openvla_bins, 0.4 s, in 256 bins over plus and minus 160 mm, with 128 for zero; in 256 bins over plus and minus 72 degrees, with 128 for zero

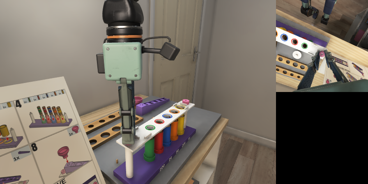R -20 83 336, 2 95 31, -5 31 -95, 22. Base. Camera 345, -1 -95 -32

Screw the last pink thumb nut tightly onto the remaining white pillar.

127 128 127 129 208 154 30 128 128 128
